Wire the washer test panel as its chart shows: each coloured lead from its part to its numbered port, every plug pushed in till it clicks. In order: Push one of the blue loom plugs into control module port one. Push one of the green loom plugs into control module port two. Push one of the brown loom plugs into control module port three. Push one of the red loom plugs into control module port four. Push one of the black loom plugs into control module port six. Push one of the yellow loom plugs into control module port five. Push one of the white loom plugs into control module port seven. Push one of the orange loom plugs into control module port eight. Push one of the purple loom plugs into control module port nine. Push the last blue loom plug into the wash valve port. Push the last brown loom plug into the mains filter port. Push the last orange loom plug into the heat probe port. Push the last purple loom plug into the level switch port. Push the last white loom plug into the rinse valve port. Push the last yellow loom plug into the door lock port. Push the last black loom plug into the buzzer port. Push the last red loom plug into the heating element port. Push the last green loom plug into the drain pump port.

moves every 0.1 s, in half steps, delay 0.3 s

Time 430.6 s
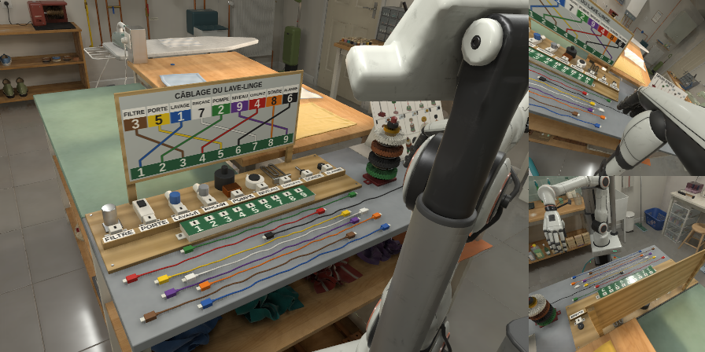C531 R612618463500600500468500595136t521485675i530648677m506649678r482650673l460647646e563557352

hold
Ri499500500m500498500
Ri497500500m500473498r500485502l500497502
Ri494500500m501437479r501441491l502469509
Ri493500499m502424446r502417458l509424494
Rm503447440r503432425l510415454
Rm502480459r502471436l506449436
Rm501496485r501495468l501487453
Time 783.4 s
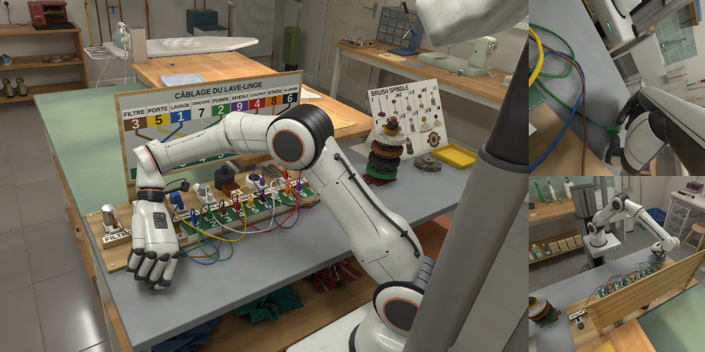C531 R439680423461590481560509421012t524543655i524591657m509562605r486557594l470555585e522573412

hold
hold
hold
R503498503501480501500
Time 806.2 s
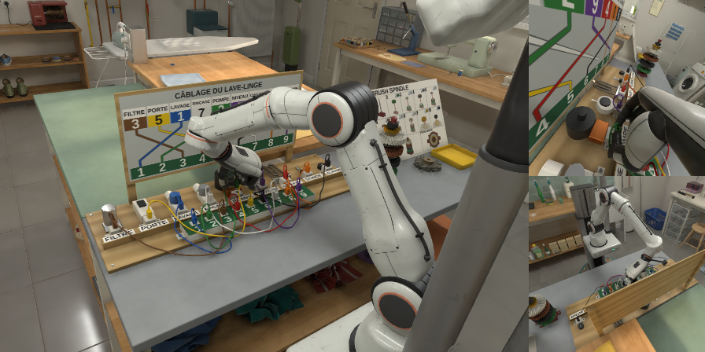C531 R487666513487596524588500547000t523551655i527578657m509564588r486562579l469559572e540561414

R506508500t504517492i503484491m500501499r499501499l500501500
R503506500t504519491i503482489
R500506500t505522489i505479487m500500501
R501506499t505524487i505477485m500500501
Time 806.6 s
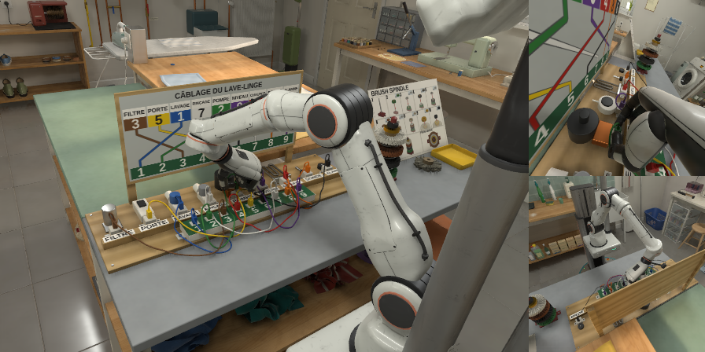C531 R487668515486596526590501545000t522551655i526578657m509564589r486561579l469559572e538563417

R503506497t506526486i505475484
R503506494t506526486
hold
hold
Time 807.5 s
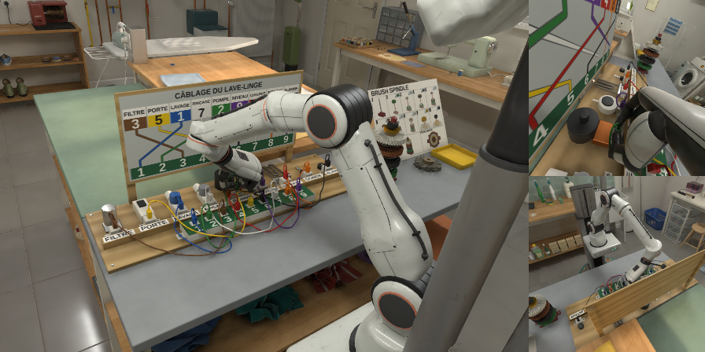C531 R488669516486596526589501545000t522551655i526578658m509564589r485562579l468560572e538564417

R501502493493500496500t503511495i502489494
R501502493t503510496i502490495
Rt503509496i502490495
Ri502491495
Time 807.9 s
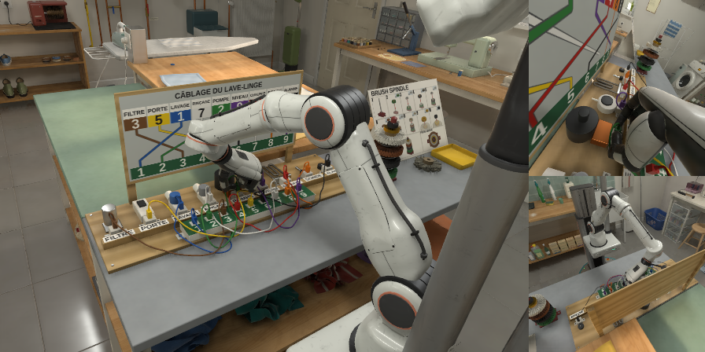C531 R488670515489597522589499545000t523551655i526578658m509565589r485562579l468560571e537565418

Rt502508497
Rt502511496i502489495m500499501r500499501l501499502
Rt503518491i503482490m500499503r500499502
Rt505526486i505475484m500499502
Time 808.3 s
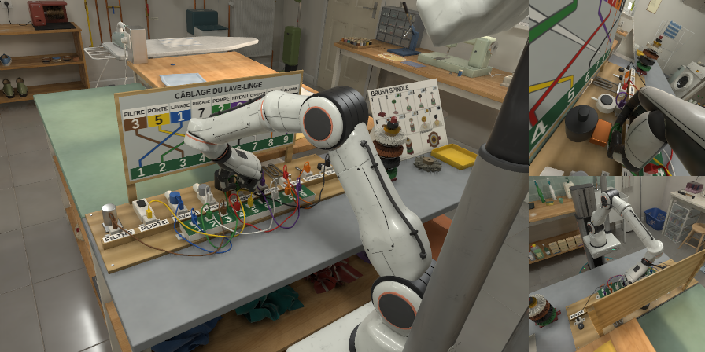C531 R488670515490597520589499545000t523551655i526578658m509565589r485562579l468560571e537565418

R501504496m499500500
R503506497m500500498r500500499l501500500
hold
Rl500500499
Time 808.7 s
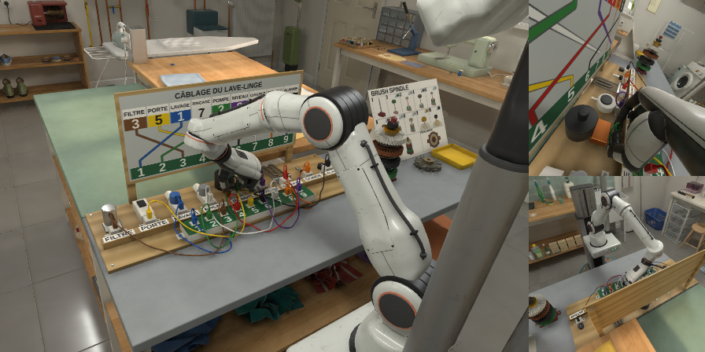C531 R488670515490597520589499545000t523552655i528578657m509563591r485561581l469559573e537565418

hold
hold
Rt505522488i505478486m500501499r500501499l501501500
Rt504518491i503482489
R504506493t503514494i503485492
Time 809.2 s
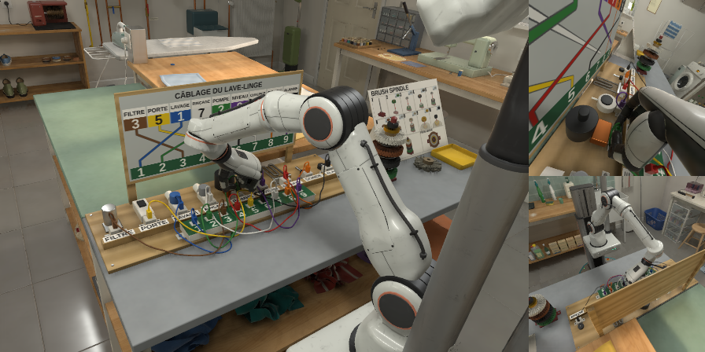C531 R488670515490597521589500545000t523552655i526579658m509563589r486561580l468559572e537565418

R506504491t503512495i501487493
R506504491500498500500t502510496i499489495
R506504491t502509496i502490495
R506506491
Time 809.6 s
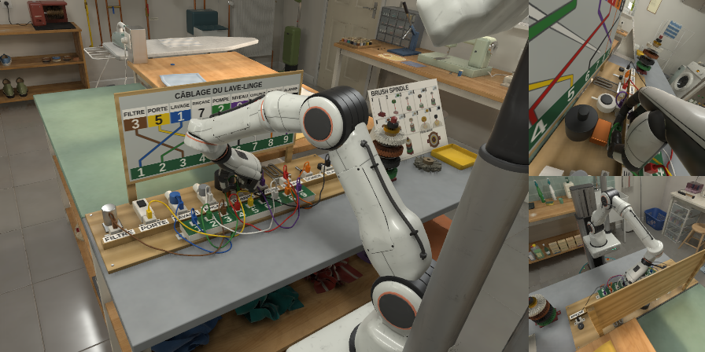C531 R488670515490597520589500545000t523552655i528578657m509564588r486562579l469560572e537565418

Rt501508497i501491496
Ri501492496
hold
Rt501508497
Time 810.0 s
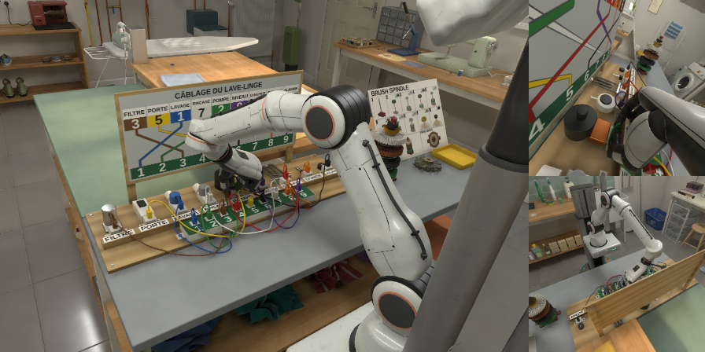C531 R489670514490597520589499546000t524551655i527578657m509564588r486562579l469560572e537564418

Rt501507497
R503504494501500499500t501510496i501490495m500499502r500499501l501499501
R503504497501496499500t502517492i503484491m500499503r500499502l501499502
R501504499503494500500t504525487i505476485
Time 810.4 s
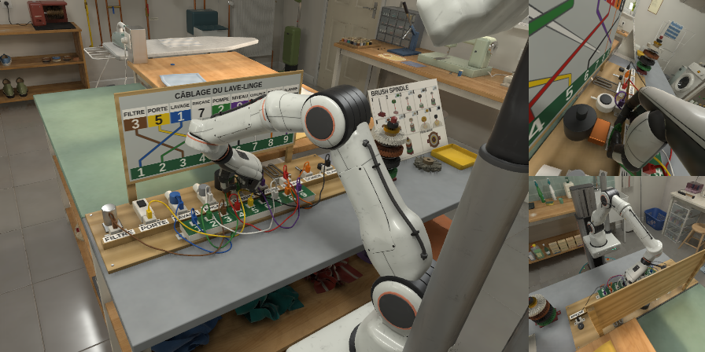C531 R489670514490597520589500546000t524551655i527578657m509564588r486562579l469560572e537564418

R503504497503496500500t504526486i502475484m500500501r499500500
Rm500500499r500500499l500501499
R503508497r500501498
R504512496m500501498
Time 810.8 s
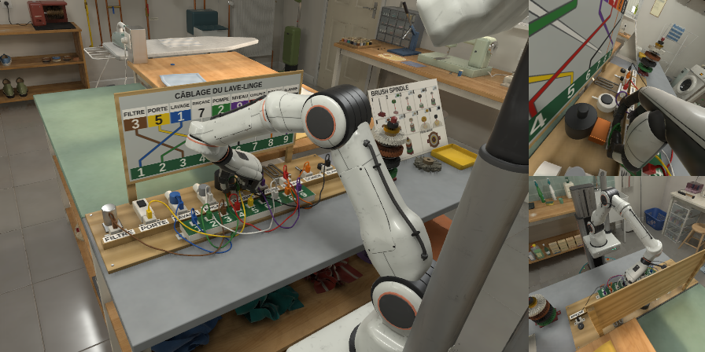C531 R489670514490597521587498549000t524551654i530578657m509563591r486561581l469559574e537564417

R504516496
R504520496
R504522496
R506524494
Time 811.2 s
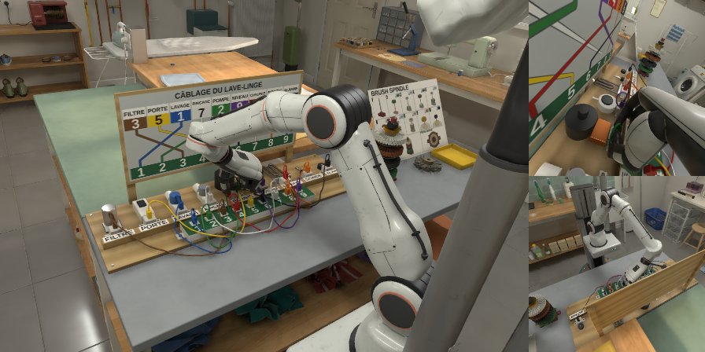C531 R489670514490597522587498549000t523551655i527578658m509564590r486561580l469559572e537564417

R506526494
R504524496
R504528496
R504532496
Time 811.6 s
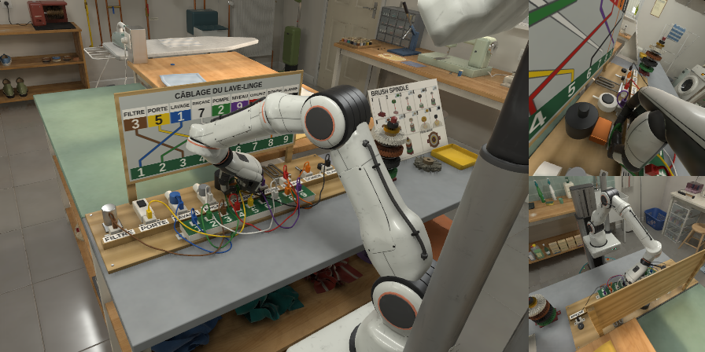C531 R489672514490597522587498549000t523551654i527578657m509564589r486561580l469559572e537564418

hold
hold
hold
R503514497t504524488i504478486m500499501r500499500
R501500499t503514494i502490493m500498507r499500504l501499502
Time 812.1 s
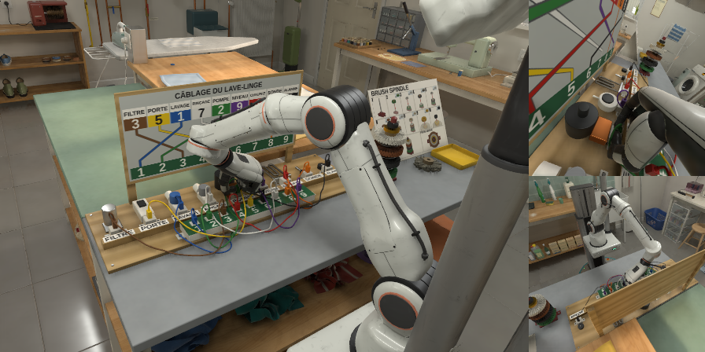C531 R489672514490597522587498549000t523550654i527578657m509564589r486561580l469559572e537564418

R501494499t501501499i499504498m500499508r500495508l501498506
R501490499t501500501i499505500m500498512r500498507l501497507
R503484500t501493501i498511500m499499510l500498506
R501480499t501497501i499506501r500500503l500499505
R500478497t501492500i499507500m500501503r500500503l500499504
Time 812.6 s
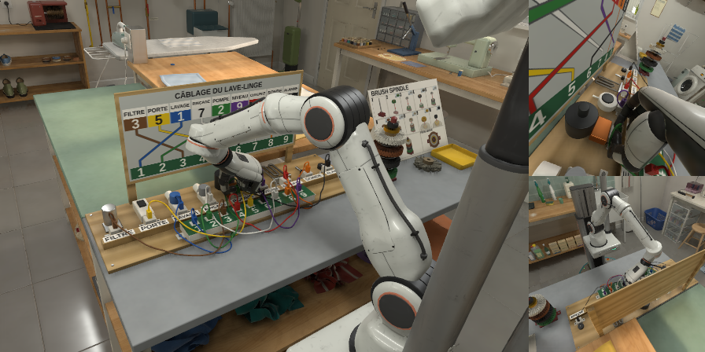C531 R489672514490597521587498549000t524551654i527579656m509562595r486560584l469558575e537565418

R496474496t500494500i499505500r500500503l501500503
R496468496r500500503l501500502
R497458492
R504436476r500499502
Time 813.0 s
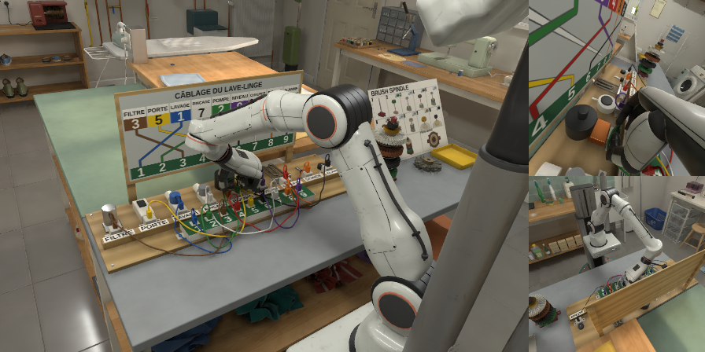C531 R489669514490597521587498549007t524546655i525588657m509561605r486558589l469556582e538563417

R511422463
R511446472
R507484490
hold
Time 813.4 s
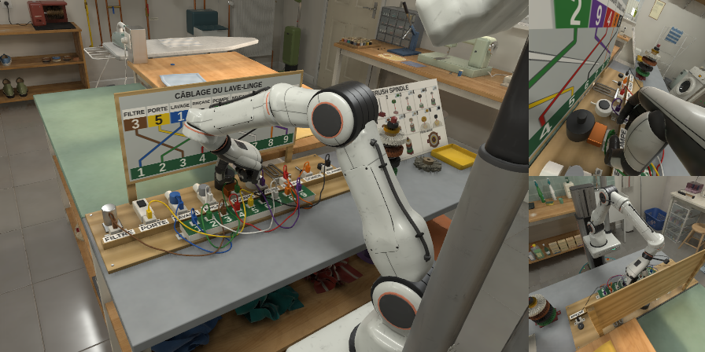C531 R488659512490597522587498549016t524540655i524593657m509562606r486558593l470556584e540560413

hold
R551496494497492497500t500498500i500502500
R602494490496484496500t499492500i499508500
R623492488494480497500t495488508i497513509
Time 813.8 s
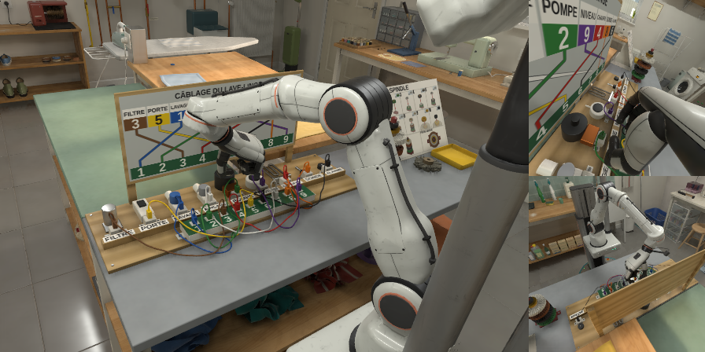C531 R489652508490597522587498549016t524540655i524593657m509562606r486557594l470556584e544558410

R620494488494480494500t494489510i497511510
R617494488493482493500
R619494487493482493500t499498503
R619494487496482493500
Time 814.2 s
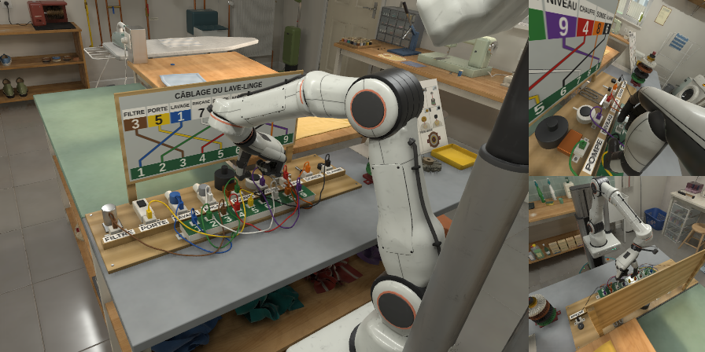C531 R503651507490598519583497556023t524535655i524598657m509562606r486557594l470556584e556551403

R619494487496482493500
R616494487496482493500t502499500
R617494489494482492500
R617494488494482492500
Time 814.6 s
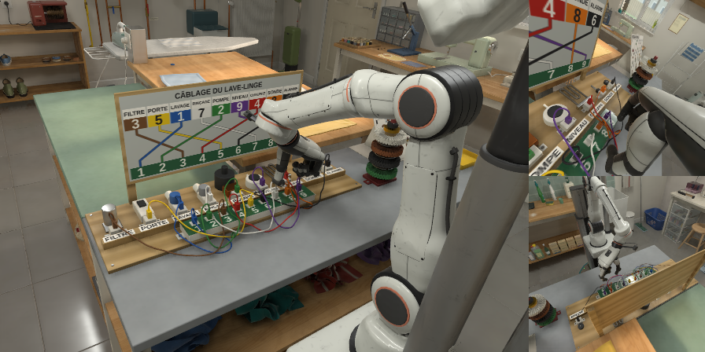C531 R528650504492599512573498568036t519527665i521607667m509562606r486557594l470556585e571546391

R614494489494482494500
R614496489496482493500
R616494487494482492500
R616494487494482492500
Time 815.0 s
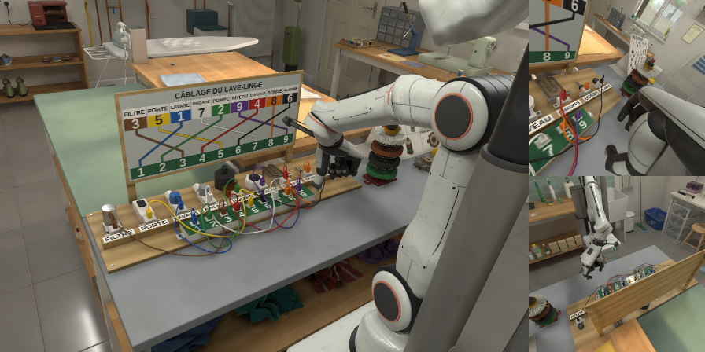C531 R557649501494600506560498580037t521526665i521607667m509562606r486557594l470556585e579545378

R606494489496484493500
R568496493499490496500
hold
R501498501
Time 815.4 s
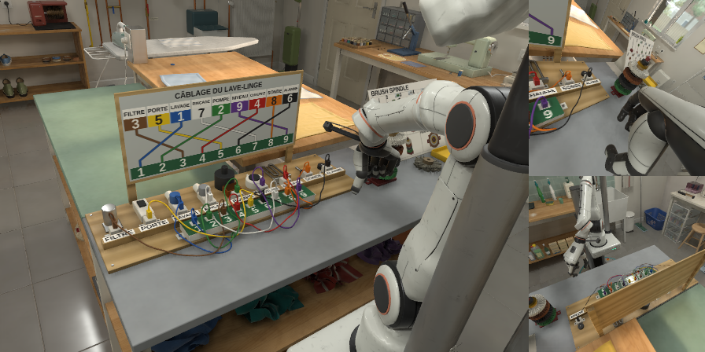C531 R580649498497600501549500587037t521526665i521607667m509562606r486557594l470556585e579546370

hold
hold
hold
hold
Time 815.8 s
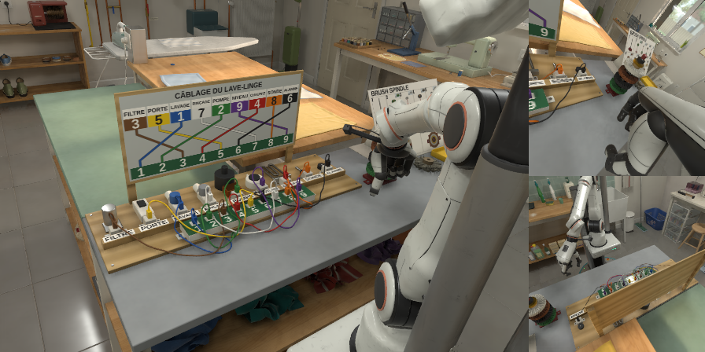C531 R591648497499600500543500590037t521526665i521607667m509562606r486557594l470556585e578546368

hold
hold
hold
hold
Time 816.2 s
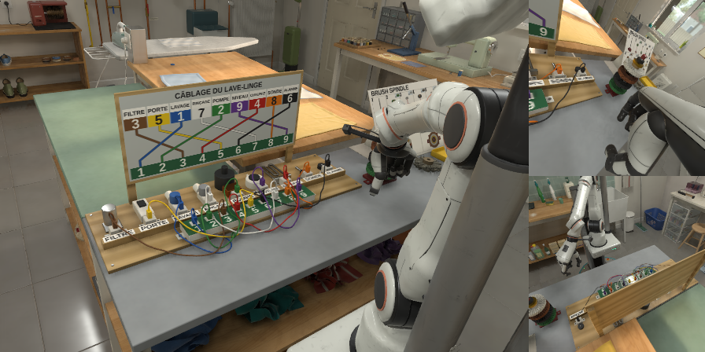C531 R592648497499600500544500590037t521526665i521607667m509562606r486557594l470556585e578546368

hold
hold
hold
hold
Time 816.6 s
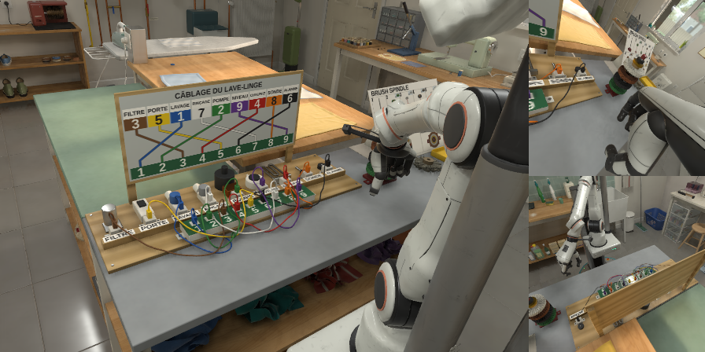C531 R592648497499600500544500590037t521526665i521607667m509562606r486557594l470556585e578546368

hold
hold
hold
hold
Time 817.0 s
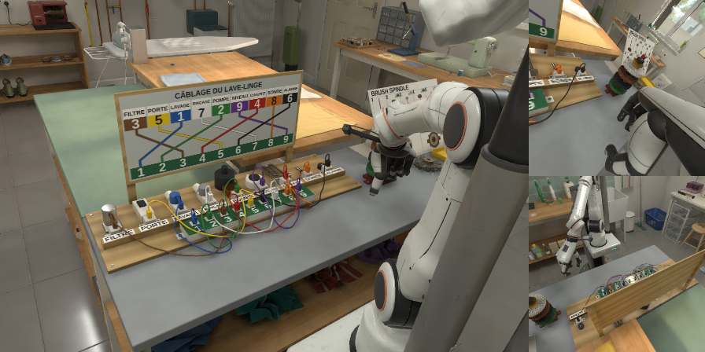C531 R592648497499600500544500590037t521526665i521607667m509562606r486557594l470556585e578546368

done
